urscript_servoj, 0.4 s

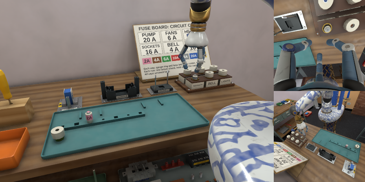R joints -35 54 -59 94 52 64 90, 557 -26 124, -1 2 -100, -64 -77 -1, 47, tips 0 -32 146, 28 15 146, -27 16 146. Torso joints 579. Base. Camera -110 384 371, 88 -21 -43, -24 -97 -4
servoj([-0.6127, 0.9445, -1.0377, 1.6459, 0.9093, 1.1144, 1.5657])
rq_move(170)
set_thumb([0.000, -0.032, 0.146])
set_index([0.028, 0.015, 0.146])
set_middle([-0.027, 0.016, 0.146])
set_torso([0.579])
set_base([0.000, 0.000, 0.0000])

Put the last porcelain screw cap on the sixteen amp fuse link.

servoj([-0.8501, 0.8637, -1.0049, 1.7577, 0.8569, 1.0422, 1.3977])
rq_move(169)
set_thumb([0.000, -0.031, 0.146])
set_index([0.028, 0.016, 0.146])
set_middle([-0.027, 0.017, 0.146])
